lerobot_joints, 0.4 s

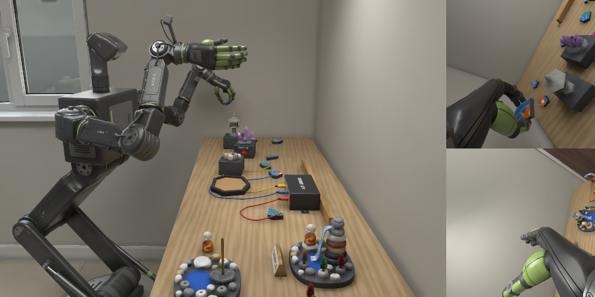R joints 84 20 -32 109 20 -90 142, 557 -94 536, 72 67 15, 69 -69 -23, 96, tips 15 -12 123, 21 106 124, 4 106 125, -13 107 122, -28 104 102. L joints 15 65 62 80 52 -105 -52, 288 726 227, 14 31 -94, -99 7 -13, 31, tips 15 -23 124, 23 -68 125, 6 -70 125, -10 -41 58, -22 -41 52. Torso joints 329. Base. Camera 906 -1349 579, -28 92 -27, 96 29 -1
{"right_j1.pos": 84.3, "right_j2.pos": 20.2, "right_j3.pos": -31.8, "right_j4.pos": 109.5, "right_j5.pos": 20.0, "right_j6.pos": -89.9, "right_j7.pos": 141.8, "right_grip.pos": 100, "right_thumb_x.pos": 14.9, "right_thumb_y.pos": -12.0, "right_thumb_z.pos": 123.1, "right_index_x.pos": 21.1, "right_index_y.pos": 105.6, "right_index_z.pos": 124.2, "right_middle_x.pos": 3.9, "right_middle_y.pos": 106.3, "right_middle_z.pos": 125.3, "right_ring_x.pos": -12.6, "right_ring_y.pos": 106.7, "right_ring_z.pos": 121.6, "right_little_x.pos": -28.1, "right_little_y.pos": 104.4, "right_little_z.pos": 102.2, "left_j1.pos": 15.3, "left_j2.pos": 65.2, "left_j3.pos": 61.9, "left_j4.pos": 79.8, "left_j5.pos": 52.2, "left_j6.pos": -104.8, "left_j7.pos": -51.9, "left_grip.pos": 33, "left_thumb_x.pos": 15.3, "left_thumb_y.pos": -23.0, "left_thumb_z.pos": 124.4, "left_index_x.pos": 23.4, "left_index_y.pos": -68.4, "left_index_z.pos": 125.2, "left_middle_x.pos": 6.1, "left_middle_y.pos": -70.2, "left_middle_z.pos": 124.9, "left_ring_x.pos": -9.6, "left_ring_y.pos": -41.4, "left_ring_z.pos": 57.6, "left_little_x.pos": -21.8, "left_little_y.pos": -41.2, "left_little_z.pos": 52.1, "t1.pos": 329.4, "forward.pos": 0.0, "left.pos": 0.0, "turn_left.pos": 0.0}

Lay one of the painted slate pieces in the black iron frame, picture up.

{"right_j1.pos": 84.2, "right_j2.pos": 20.2, "right_j3.pos": -31.8, "right_j4.pos": 109.5, "right_j5.pos": 20.0, "right_j6.pos": -89.9, "right_j7.pos": 141.8, "right_grip.pos": 100, "right_thumb_x.pos": 14.9, "right_thumb_y.pos": -12.0, "right_thumb_z.pos": 123.1, "right_index_x.pos": 21.1, "right_index_y.pos": 105.6, "right_index_z.pos": 124.3, "right_middle_x.pos": 3.9, "right_middle_y.pos": 106.3, "right_middle_z.pos": 125.3, "right_ring_x.pos": -12.6, "right_ring_y.pos": 106.7, "right_ring_z.pos": 121.6, "right_little_x.pos": -28.1, "right_little_y.pos": 104.3, "right_little_z.pos": 102.2, "left_j1.pos": 6.5, "left_j2.pos": 62.0, "left_j3.pos": 58.6, "left_j4.pos": 102.0, "left_j5.pos": 61.8, "left_j6.pos": -102.9, "left_j7.pos": -27.4, "left_grip.pos": 17, "left_thumb_x.pos": 16.0, "left_thumb_y.pos": -29.3, "left_thumb_z.pos": 123.4, "left_index_x.pos": 22.8, "left_index_y.pos": -64.4, "left_index_z.pos": 124.3, "left_middle_x.pos": 6.1, "left_middle_y.pos": -66.9, "left_middle_z.pos": 123.9, "left_ring_x.pos": -9.6, "left_ring_y.pos": -41.5, "left_ring_z.pos": 57.5, "left_little_x.pos": -21.3, "left_little_y.pos": -40.4, "left_little_z.pos": 52.6, "t1.pos": 329.8, "forward.pos": 0.0, "left.pos": 0.1, "turn_left.pos": 0.0}
